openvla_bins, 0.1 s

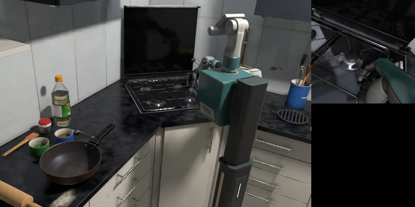R 242 -132 2124, -32 94 12, -36 -24 90, 30, tips 14 7 124, 23 59 125, 4 46 122, -10 43 56, -22 42 51. Base. Camera 1751, 6 -89 -45

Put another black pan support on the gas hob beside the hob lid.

128 128 128 128 128 128 44 127 118 129 129 132 129 127 130 129 128 128 128 128 128 128 128 128 128
